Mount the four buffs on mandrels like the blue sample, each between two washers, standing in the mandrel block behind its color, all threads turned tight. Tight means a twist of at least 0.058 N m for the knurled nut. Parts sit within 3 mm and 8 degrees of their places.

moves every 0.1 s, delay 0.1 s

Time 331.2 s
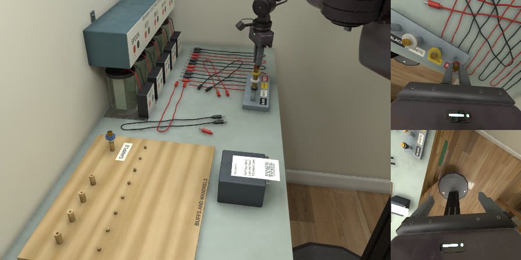C535 R617576493500600500593500536110e686469490 L557633557500600500476500597021e550535486

hold
hold
hold
hold
L500499497500476500500
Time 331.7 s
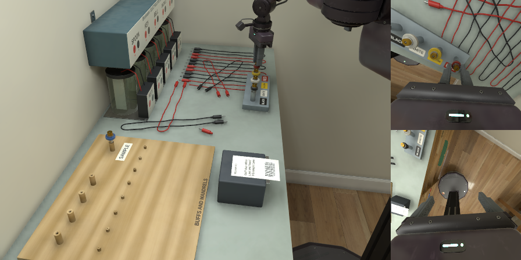C535 R617576493500600500593500536110e686469490 L557633557500600500475500597021e551535486

L500499497500452500500
L500499498500445500500
L500499498500445500500
L500500497500444500500
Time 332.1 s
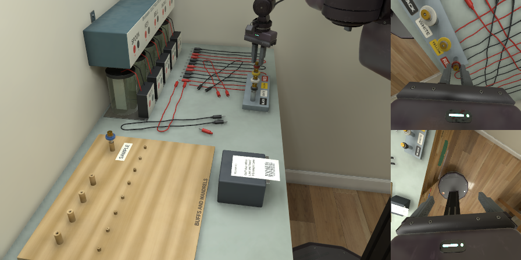C535 R617576493500600500593500536110e686469490 L557633557500600500420500560021e551538486

L500499497500444500500
L500499497500444500500
L500499496500444500500e506504501
L500499496500444500500e503500501
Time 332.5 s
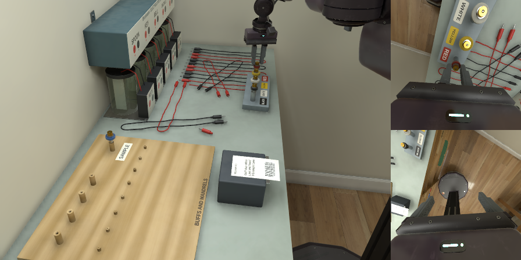C535 R617576493500600500593500536110e686469490 L557633557500600500405500468021e553543486

L500499497500444500500e504500501
L500499497500444500500e505501501
L500498497500444500500e505501501
L501499497500444500500e506501501
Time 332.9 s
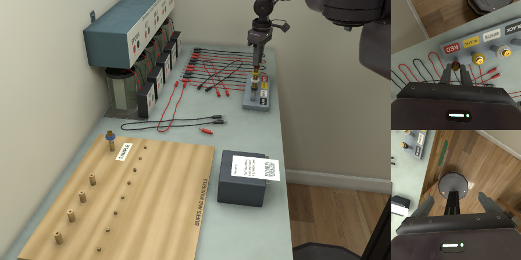C535 R617576493500600500593500536110e687469490 L556633557500600500453500412021e553542486

L501499497500444500500
L500499497500444500500e505502501
L500499496500444500500
L500498496500444500500e502501500
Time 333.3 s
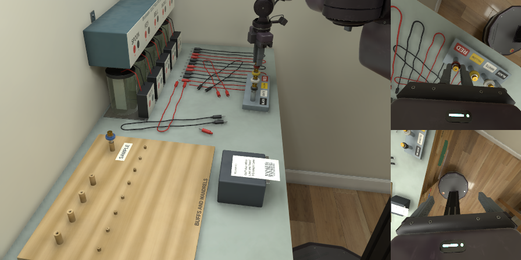C535 R617576493500600500593500536110e686469490 L557633557500600500536500407021e553542486

L500500495500444500500e502501501
L499499497500444500500e505501501
L500499497500443500500
L500498497500443500500e505502501
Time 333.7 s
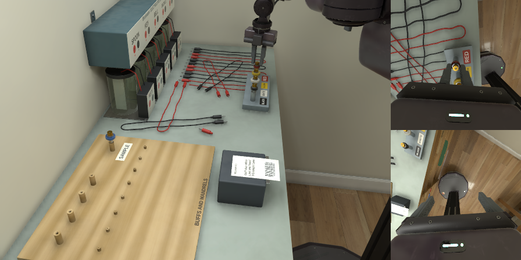C535 R617576493500600500593500536110e686469490 L556633557500600500594500467021e553542486

L500499496500444500500e502499500
L500499497500444500500e504501500
L500499496500448499479
L500499496500468500500
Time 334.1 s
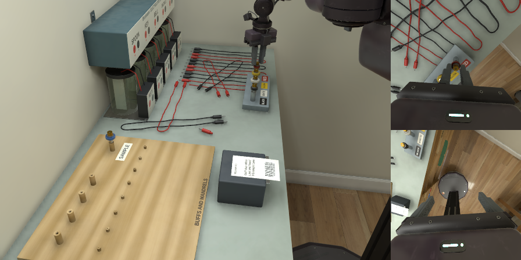C535 R617576493500600500593500536110e687469490 L557633557500600500587500550021e553542486

L499499496500489500500
L501499497
hold
hold
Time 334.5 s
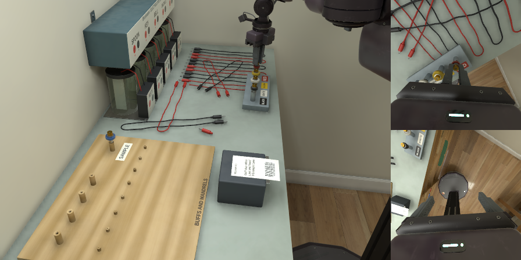C535 R617576493500600500593500536110e687469490 L556633557500600500576500565013e553543486

L500499497500504500500
L500499497501524500500
L501499497501545500500
L500499497500554500500
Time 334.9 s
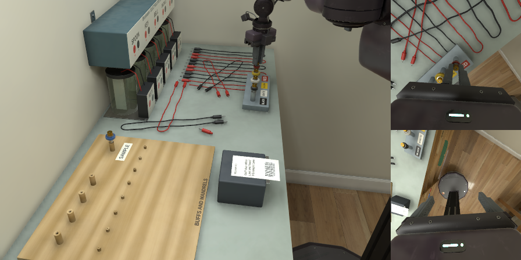C535 R617576493500600500593500536110e687469490 L556633557500600500590500544013e552543486

L501499497500556500500
L501499497500556500500
L501499497500556500500
L501499497500556500500
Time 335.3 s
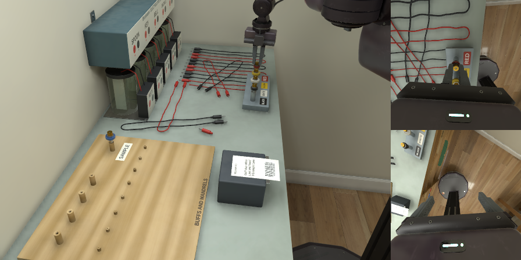C535 R617576493500600500593500536110e687469490 L556633557500600500592500461013e551539486

L501499496500556500500
L501499496500556500500e503498501
L501499496500556500500e504503502
L501499497499556500500e505503501
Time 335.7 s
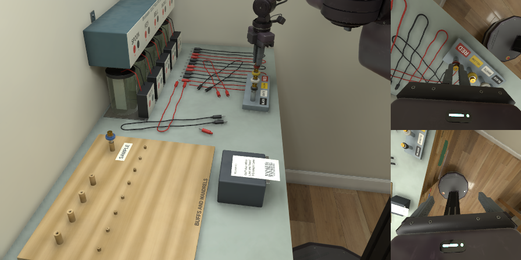C535 R617576493500600500593500536110e687469490 L556633557500600500530500405013e551535486

Re499502501 L500499496499556500500e505504501
L500499496500556500500e503506501
L500499497500556499500e504504501
L500500497500556500500e504505501
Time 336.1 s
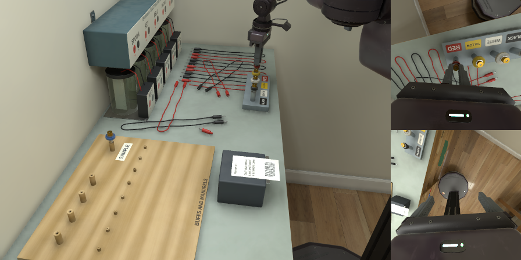C535 R617576493500600500593500536110e687469490 L557633557500600500447500415013e551536486

L500500497500556500500
L500500497500556500500e504503501
L500499497500556500500e504505501
L500499497500556500500e504504502
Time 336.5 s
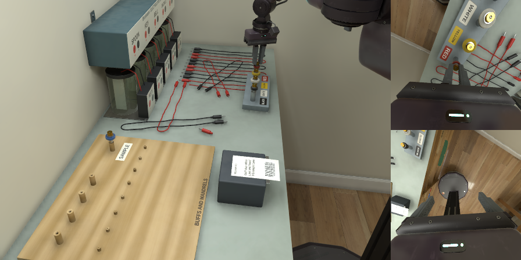C535 R617576493500600500593500536110e686469490 L556633557500600500401500485013e551535486

L501499497500556500500e504503501
L500499496500556500500e503503502
L500499496500556499500e503504501
Re499502501 L500499497499556499500e505503501
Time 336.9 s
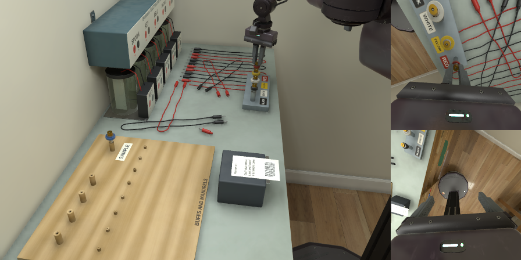C535 R617576493500600500593500536110e686469490 L556633557499600501424499566013e551536486

L501499497499552500510
L501499496500532500509
L500499496500511500500
hold
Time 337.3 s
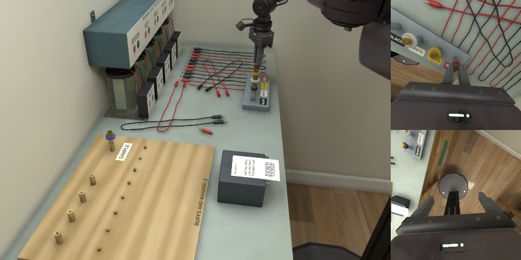C535 R617576493500600500593500536110e687469490 L557633557500600500476499597013e551534486

L500499497
hold
L500499498500496500500
L500499498500476500500
